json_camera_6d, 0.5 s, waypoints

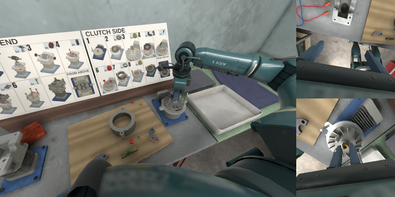R 129 -12 549, 0 71 71, 19 -69 70, 19. L -407 98 160, 0 71 70, 93 -26 27, 110. Base. Camera 1310, 0 -71 -70
{"right": {"position": [0.129, -0.012, 0.549], "rotation": [-0.982, -0.136, 0.133, 0.190, -0.693, 0.695], "gripper": 0.019}, "left": {"position": [-0.407, 0.098, 0.160], "rotation": [-0.374, -0.651, 0.660, 0.927, -0.263, 0.267], "gripper": 0.110}, "base": [0.000, 0.000, 0.000]}

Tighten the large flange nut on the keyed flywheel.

{"right": {"position": [0.129, -0.022, 0.538], "rotation": [-0.697, 0.501, -0.512, -0.717, -0.489, 0.497], "gripper": 0.019}, "left": {"position": [-0.407, 0.098, 0.160], "rotation": [-0.375, -0.651, 0.660, 0.927, -0.263, 0.266], "gripper": 0.110}, "base": [0.000, 0.000, 0.000]}
